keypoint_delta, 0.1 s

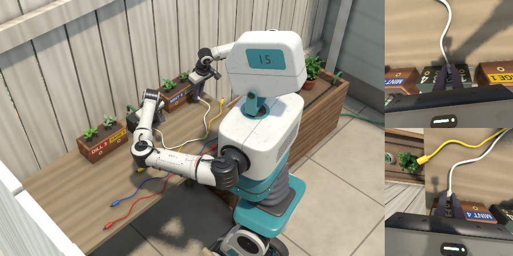R -4 1468 1653, -16 98 9, -71 -5 -70, 14. L -228 1464 1459, -16 93 32, -72 12 -69, 14. Base. Camera 1511, -1 71 70, 100 2 0

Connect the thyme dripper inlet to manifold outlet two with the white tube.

R493499508494499487514501506 L502498498511500508491503489 B500500500
